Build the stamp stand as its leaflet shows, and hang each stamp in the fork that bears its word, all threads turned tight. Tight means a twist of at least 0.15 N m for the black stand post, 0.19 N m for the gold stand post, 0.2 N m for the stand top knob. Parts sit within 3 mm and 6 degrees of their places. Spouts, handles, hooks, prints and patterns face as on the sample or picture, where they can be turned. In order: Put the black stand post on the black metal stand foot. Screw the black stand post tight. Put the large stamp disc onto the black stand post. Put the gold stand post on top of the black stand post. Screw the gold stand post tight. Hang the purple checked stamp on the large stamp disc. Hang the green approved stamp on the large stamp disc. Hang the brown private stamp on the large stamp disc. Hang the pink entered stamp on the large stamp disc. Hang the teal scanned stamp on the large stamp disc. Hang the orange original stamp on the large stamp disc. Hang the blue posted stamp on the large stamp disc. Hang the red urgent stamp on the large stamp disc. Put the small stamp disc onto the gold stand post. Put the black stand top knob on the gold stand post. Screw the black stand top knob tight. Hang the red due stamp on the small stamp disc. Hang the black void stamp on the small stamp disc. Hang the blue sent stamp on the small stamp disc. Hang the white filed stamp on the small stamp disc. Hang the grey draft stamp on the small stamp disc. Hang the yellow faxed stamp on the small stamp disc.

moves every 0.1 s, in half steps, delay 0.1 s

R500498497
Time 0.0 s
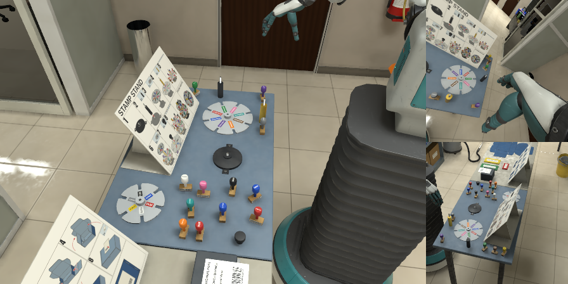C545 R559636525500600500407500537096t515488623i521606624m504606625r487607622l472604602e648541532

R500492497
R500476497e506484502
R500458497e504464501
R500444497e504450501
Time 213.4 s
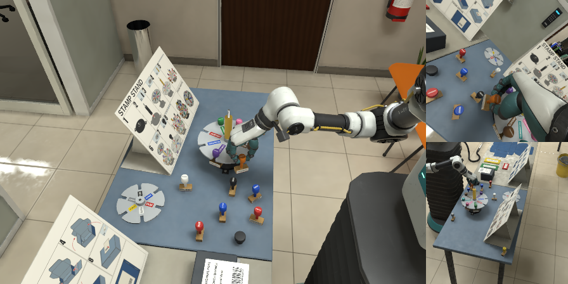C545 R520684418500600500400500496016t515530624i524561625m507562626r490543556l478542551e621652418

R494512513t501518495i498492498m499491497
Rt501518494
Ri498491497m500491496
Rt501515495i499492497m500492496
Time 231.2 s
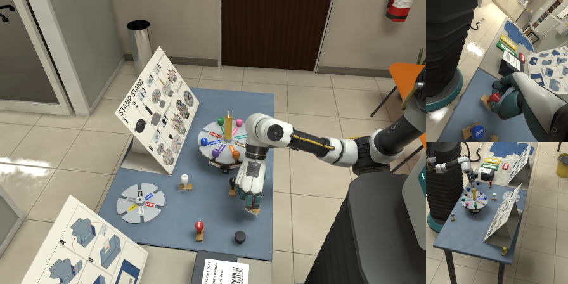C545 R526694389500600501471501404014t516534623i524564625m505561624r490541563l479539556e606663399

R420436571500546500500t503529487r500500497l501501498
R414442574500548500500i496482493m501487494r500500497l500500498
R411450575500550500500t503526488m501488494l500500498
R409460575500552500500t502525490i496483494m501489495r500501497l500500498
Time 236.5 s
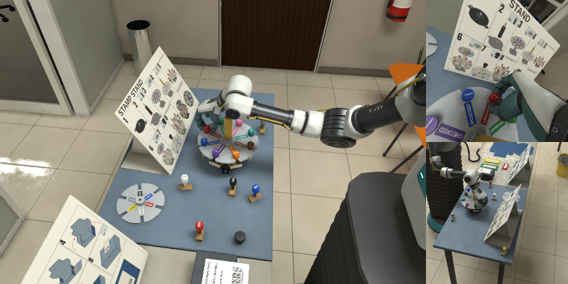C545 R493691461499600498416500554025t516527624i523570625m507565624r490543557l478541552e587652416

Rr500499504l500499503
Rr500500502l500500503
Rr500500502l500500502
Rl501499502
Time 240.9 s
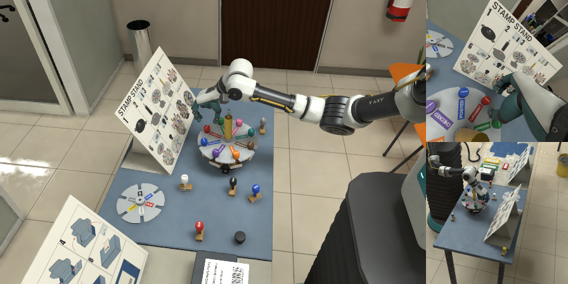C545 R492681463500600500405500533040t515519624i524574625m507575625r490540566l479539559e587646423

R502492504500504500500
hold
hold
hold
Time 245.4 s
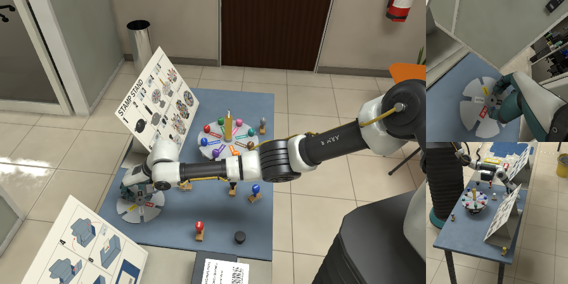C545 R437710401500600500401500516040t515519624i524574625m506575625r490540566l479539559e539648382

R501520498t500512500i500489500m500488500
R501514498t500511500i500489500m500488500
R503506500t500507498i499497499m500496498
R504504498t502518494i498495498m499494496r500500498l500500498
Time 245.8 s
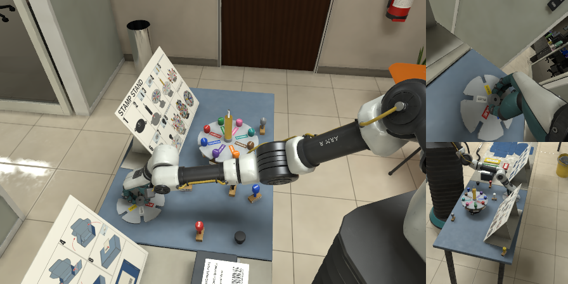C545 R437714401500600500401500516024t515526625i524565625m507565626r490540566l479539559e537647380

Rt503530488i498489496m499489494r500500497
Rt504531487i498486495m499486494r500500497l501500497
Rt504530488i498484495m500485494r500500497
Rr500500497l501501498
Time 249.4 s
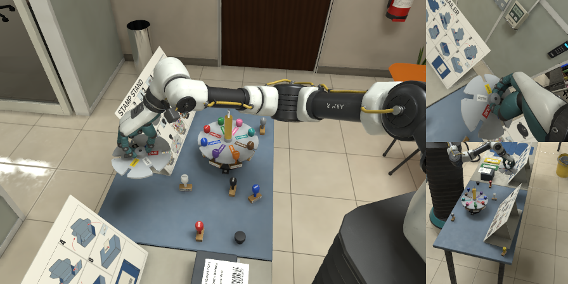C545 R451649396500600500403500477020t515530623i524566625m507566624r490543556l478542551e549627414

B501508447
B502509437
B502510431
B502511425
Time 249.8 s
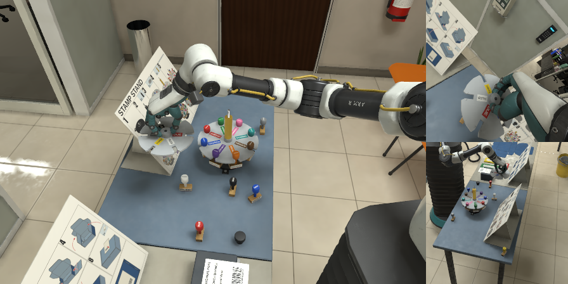C545 R468649416500600500400500493020t515530623i524566625m507566624r490543556l478542551e565627417

B502512422
B503512423
B502511424
B502511427
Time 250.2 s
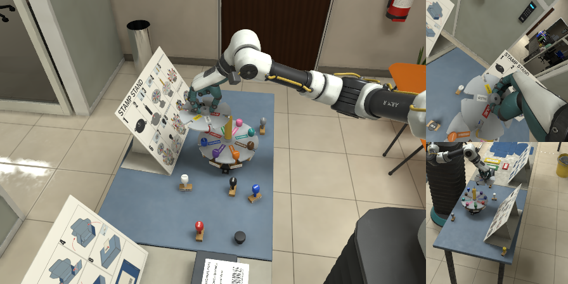C545 R496649438500600500401500516020t515530623i524566625m507566624r490543556l478542551e590627418

B502510433
B502509443
B501507451
B501506461
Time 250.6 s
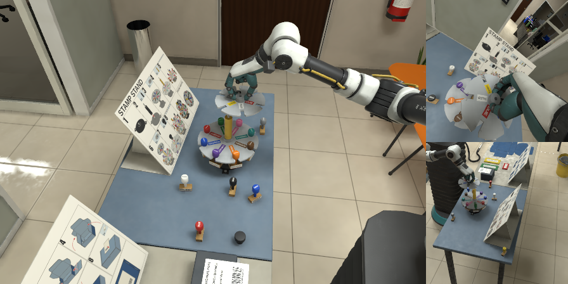C545 R522649452500600500406500534020t515530623i524566625m507566624r490543556l478542551e612627414

B501504474
B500502488
Rt504529488i498483494m499485494
hold
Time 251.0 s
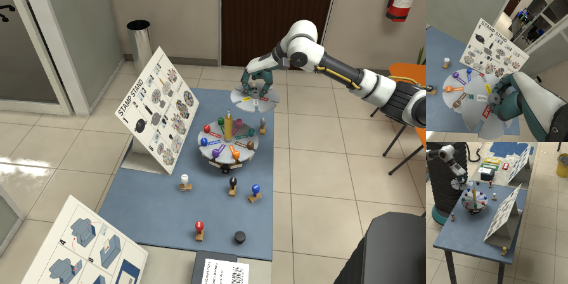C545 R531649455500600500408500540020t515530623i524566625m507566624r490543556l478542551e621627411

hold
hold
R498476496
R494456495500496500500
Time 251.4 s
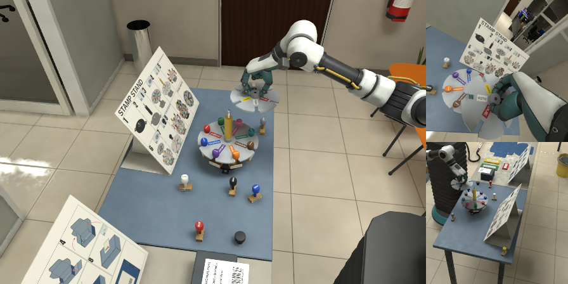C545 R531649455500600500408500540020t515530623i525566625m506566624r490543556l478542551e621627411

R481442492500490500500
R465446489500480500500
R446470481500470500500
R431498473501460498500
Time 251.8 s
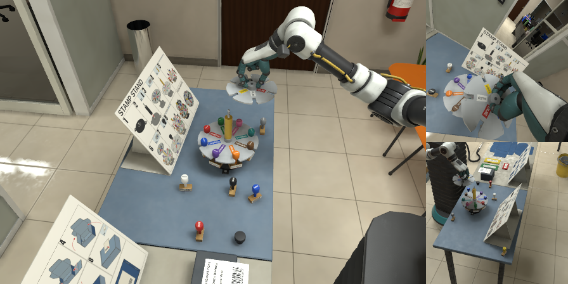C545 R527639454500600500405500531020t515530623i525566625m506566624r490543556l478542551e613626411

R428532471501456498500
R434552476500458500500
R453558484500470500500
R474550491502482501500
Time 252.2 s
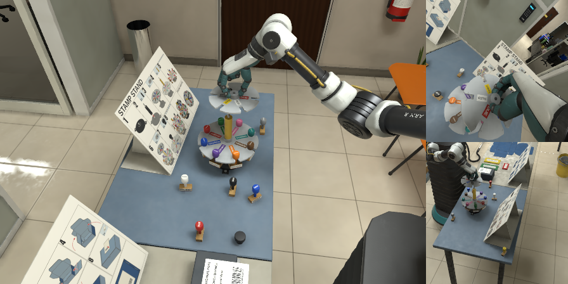C545 R513647450501600499400501503020t515530623i525566625m506566624r490543556l478542551e594631405

R491534495502490501500
R498522496
hold
hold
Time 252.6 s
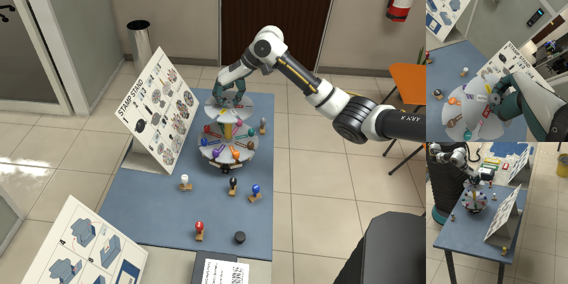C545 R510654449500600500400500497020t515530623i525566625m506566624r490543556l478542551e590633403

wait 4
R503494497
hold
hold
R503496497
hold
hold
R503500497502500501500
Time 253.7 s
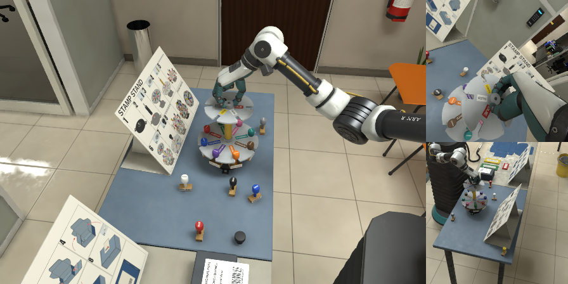C545 R511654449500600500400500497020t515530623i525566625m506566624r490543556l478542551e590633403

R503504497502502504500
R503508497502502504500
R501508498
R501508498
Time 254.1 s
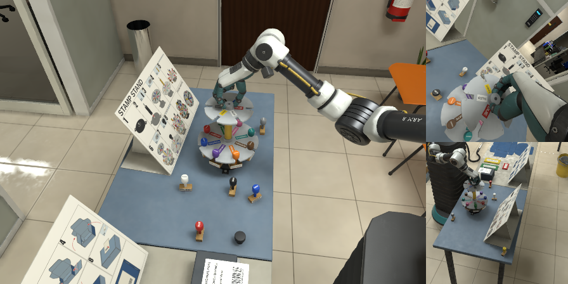C545 R511655449498600501400498498020t515530623i525566625m506566624r490543556l478542551e592634403

R500508497
R501508496
R501508496
R503508497
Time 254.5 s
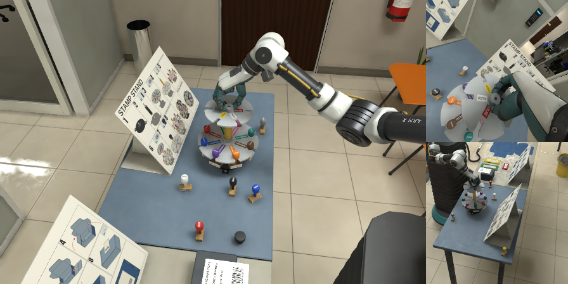C545 R511658449498600501400498498020t515530623i525566625m506566624r490543556l478542551e592635402

R503508497
R501508498
R500508497
R501508496
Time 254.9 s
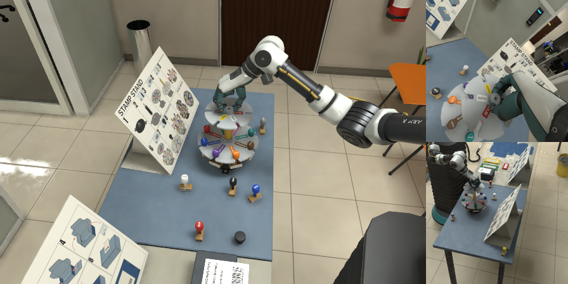C545 R511660449498600501400498498020t515530623i525566625m506566624r490543556l478542551e593636401

R503508497t505529488i497482493m499486495
R503508497
R501508498
R501508496
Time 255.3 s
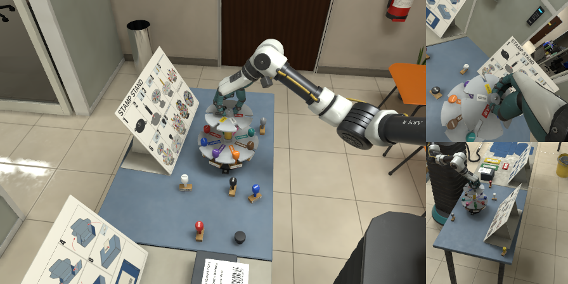C545 R511663449498600501400498498020t516530623i525565625m506565625r490543556l478542551e593637401

R501504496
hold
hold
R503500497500496500500
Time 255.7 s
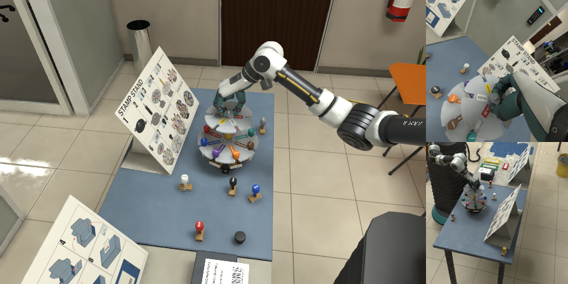C545 R511664449498600501400498498020t516530623i525565625m505565625r490543556l478542551e593637401

R503500497500492500500t502523492i497487496m500491497
R503500497500492500500t501508498i499495499m500497499
Rt500499500i500501500m500501500
Rt500497500i501503500m500503500
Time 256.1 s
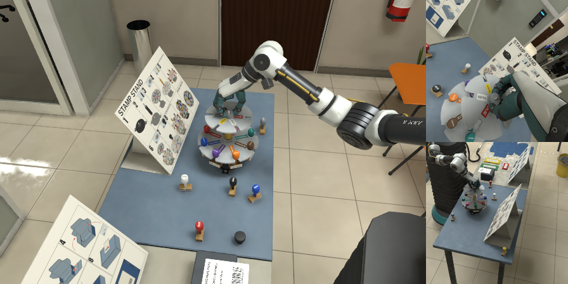C545 R511664449498600501400498494022t517529624i525566625m505565625r490543556l478542551e593636401

Rt500495500i501504500m500505500
Rt499493500i500506500m500506500r500498504l501498502
Rt499493501i499503500m501504500r500499504l501497503
Rt498494501r500498507l500498506
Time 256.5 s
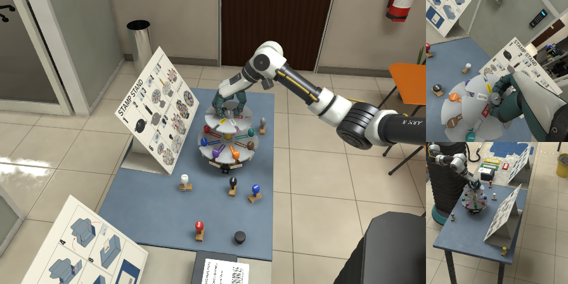C545 R511664449498600501400498494033t516524623i525572625m505571625r490541558l479540552e593636401

Rt498495501i499499500m501500500
Rr500500503
Rr500500502l501500502
Rr500500502
Rt500499500l501500502
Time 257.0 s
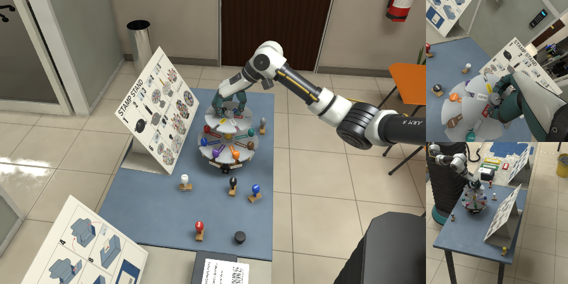C545 R511664449498600501400498494037t515520624i524572625m506572625r490540565l479539559e593636401

Rr500500501
R500496497t500497500i500503500m500502500
R498494499
hold
R500494497
Rt500501500
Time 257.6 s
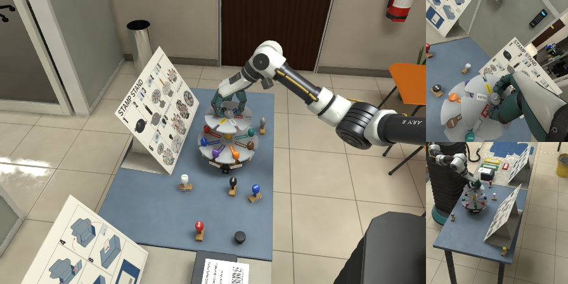C545 R510664450498600501400498494041t515518624i524574625m507574625r490540566l479539560e592636401

hold
Rt500502500
R501492498t500499500i500502500m500503500
R503476497500500497500
R502458491498498496500
R501450467500490497500
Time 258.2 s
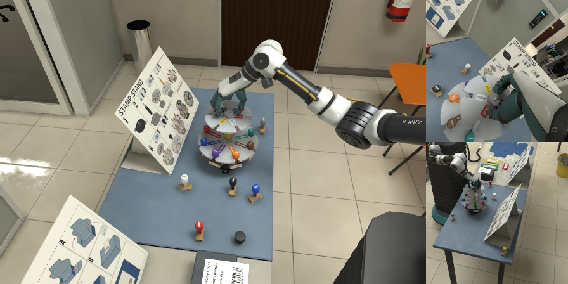C545 R511663449498600501400498494043t515518624i524576625m507576625r490540566l479539560e592636401

R503456440500480500500
R508478410500470500500
R510502391498464499500
R511528381498460499500
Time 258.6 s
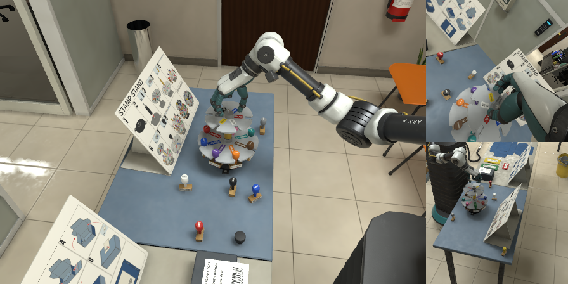C545 R511655440499600501402499482044t514517624i524577625m507577625r490540566l479539560e593636401

R509542380500462500500
R509554380500462500500
R511560384498464499500
R510566388498464499500
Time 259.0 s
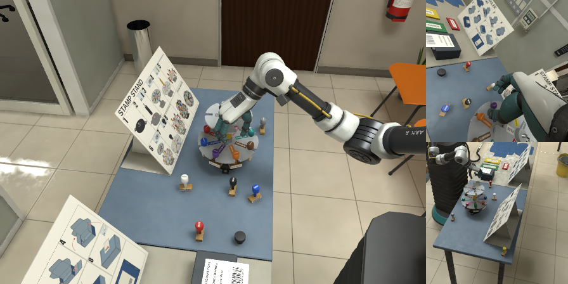C545 R513663416499600501410500457044t515517624i524577625m507577625r490540566l479539560e597646394

R510568391500466500500
R509574393500466500500
R509576396500468500500
R507580399498470499500
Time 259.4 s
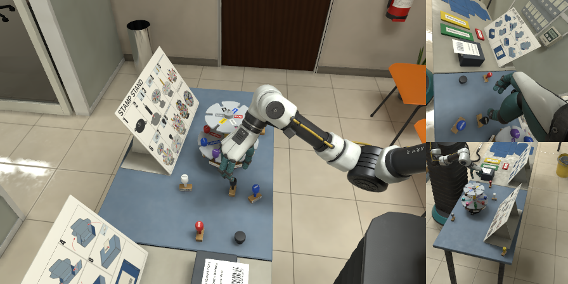C545 R515677395500600501423500437044t515517624i524577625m507577625r490540566l479539560e598656379

R507580404500472500500
R505578413500474500500
R506572424500476500500
R503560443500482500500
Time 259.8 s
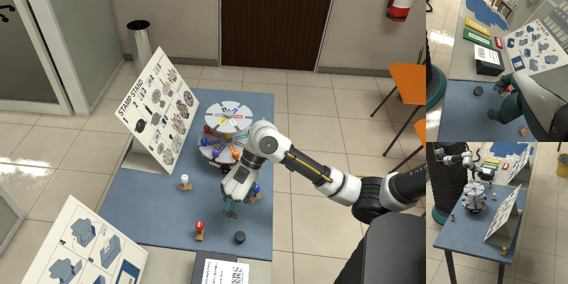C545 R516693376500600500436500423044t515517624i524577625m507577625r490540566l479539560e596664360

R502548460500488500500
R502532478500494500500
R502520488
R501508496
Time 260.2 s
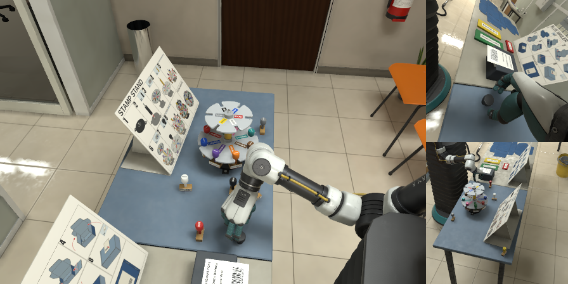C545 R517704368500600500444500417044t515517624i524577625m507577625r490540566l479539560e595665351

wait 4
R498498499
hold
hold
hold
R500508497
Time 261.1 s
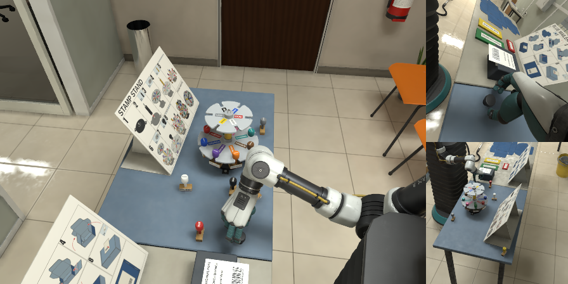C545 R517706367500600500444500417044t515517624i524577625m507577625r490540566l479539560e595665350

R500518497
R500524497
R500524497
R500520497
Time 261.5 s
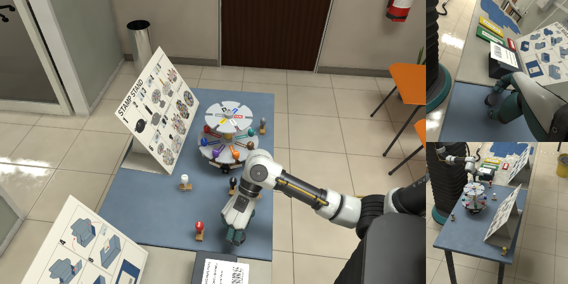C545 R516709367500600500444500417044t515517624i524577625m507577625r490540566l479539560e595665350

R500514497t500506500i500495500m500494500
R501506498t500512500i500489500m500488500
R501502498i500489500m500489500
R500500500t501508498i499497499m500497499l500500499
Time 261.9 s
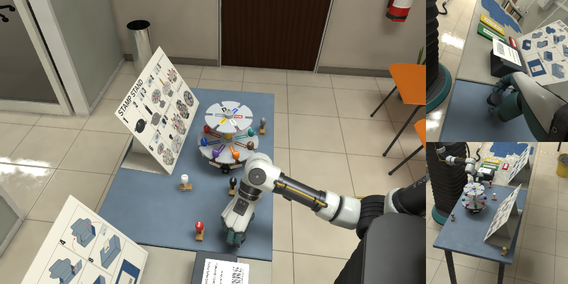C545 R517712367500600500444500417029t515525624i524569625m507569625r490540566l479539560e595665350

Rt502520494i498493498m499493497r500500497l500500498
Rt504532488i498487496m499487494l501500497
Rt504532488i498484496m499485494r500500497
R500498497t503531488i498482495m500484494r500500497l501501497
